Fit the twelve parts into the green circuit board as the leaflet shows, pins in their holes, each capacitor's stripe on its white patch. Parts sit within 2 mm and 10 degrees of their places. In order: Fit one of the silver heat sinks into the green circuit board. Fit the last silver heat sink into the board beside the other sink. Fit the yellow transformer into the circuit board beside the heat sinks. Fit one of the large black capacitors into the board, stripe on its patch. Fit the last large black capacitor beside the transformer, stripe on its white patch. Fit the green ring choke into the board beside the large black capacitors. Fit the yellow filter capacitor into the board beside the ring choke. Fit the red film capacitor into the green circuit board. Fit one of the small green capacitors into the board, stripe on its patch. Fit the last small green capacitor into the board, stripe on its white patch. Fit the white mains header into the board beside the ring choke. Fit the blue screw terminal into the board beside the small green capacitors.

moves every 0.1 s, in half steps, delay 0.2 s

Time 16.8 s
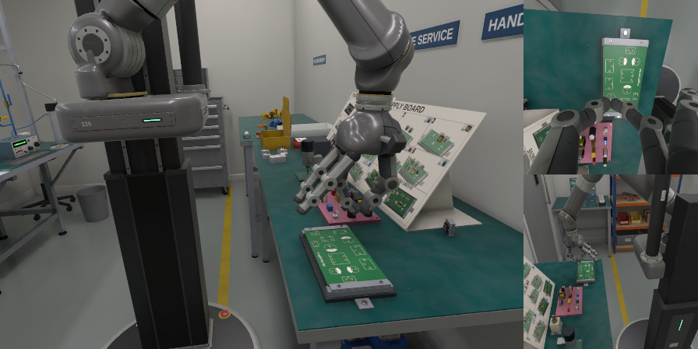C518 R543559381493600499400493494000t500488675i530616664m500508678r470610668e491418419

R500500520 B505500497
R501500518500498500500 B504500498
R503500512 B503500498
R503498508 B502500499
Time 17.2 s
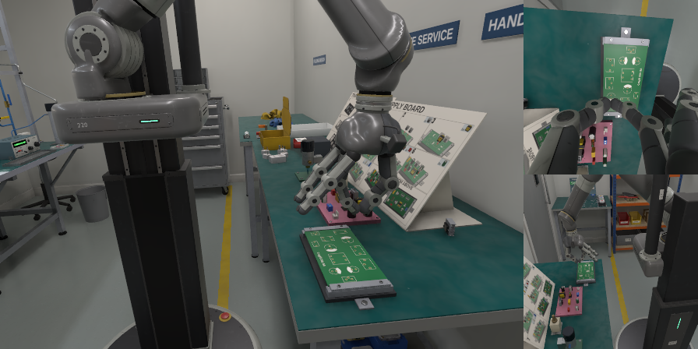C518 R543559382493600499400493494000t500488675i530616664m500508678r470610668e491417417

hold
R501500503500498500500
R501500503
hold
